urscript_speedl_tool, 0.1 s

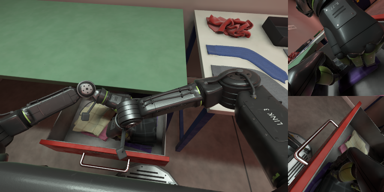R -78 568 179, 32 95 2, -94 32 11, 0, tips 15 36 125, 22 50 125, 3 49 126, -13 47 122, -28 49 110. L -59 573 283, 33 94 -4, -94 33 11, 1, tips 16 -36 126, 22 -51 126, 4 -52 126, -12 -47 122, -28 -49 109. Base. Head 7 56. Camera 1295, 0 83 56, 100 0 0

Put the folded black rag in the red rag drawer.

speedl(in_tool([0.000, 0.000, 0.000, 0.00, 0.00, 0.00]), a=5) # right
rq_move(255) # right
set_thumb([0.000, 0.000, 0.000]) # right
set_index([0.000, 0.000, 0.000]) # right
set_middle([0.000, 0.000, 0.000]) # right
set_ring([0.000, 0.000, 0.000]) # right
set_little([0.000, 0.000, 0.000]) # right
speedl(in_tool([0.000, 0.000, 0.000, 0.00, 0.00, 0.00]), a=5) # left
rq_move(255) # left
set_thumb([0.000, 0.000, 0.000]) # left
set_index([0.000, 0.000, 0.000]) # left
set_middle([0.000, 0.000, 0.000]) # left
set_ring([0.000, 0.000, 0.000]) # left
set_little([0.000, 0.000, 0.000]) # left
set_base([0.000, 0.000, 0.00])
set_head([0.00, 0.00])
